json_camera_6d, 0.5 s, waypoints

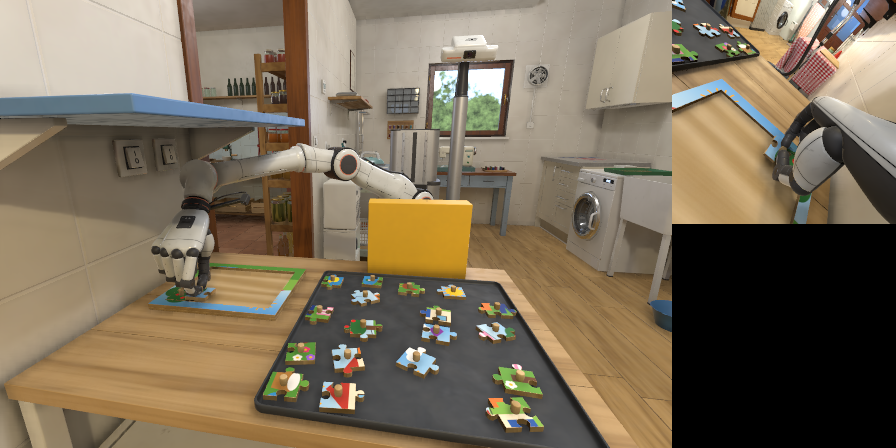R -320 160 768, 1 98 20, 0 20 -98, 0, tips 24 51 154, 26 78 156, 9 64 89, -14 61 80, -31 59 72. Base. Camera 377, -1 -97 -26
{"arm": {"position": [-0.320, 0.160, 0.768], "rotation": [1.000, -0.008, 0.000, 0.001, 0.204, -0.979], "gripper": 0.000, "thumb": [0.024, 0.051, 0.154], "index": [0.026, 0.078, 0.156], "middle": [0.009, 0.064, 0.089], "ring": [-0.014, 0.061, 0.080], "little": [-0.031, 0.059, 0.072]}, "base": [0.000, 0.000, 0.000]}

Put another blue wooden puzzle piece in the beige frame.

{"arm": {"position": [-0.320, 0.167, 0.770], "rotation": [1.000, -0.007, -0.013, -0.011, 0.205, -0.979], "gripper": 0.000, "thumb": [0.025, 0.058, 0.151], "index": [0.027, 0.072, 0.153], "middle": [0.009, 0.064, 0.089], "ring": [-0.014, 0.061, 0.080], "little": [-0.030, 0.059, 0.073]}, "base": [0.000, 0.000, 0.000]}
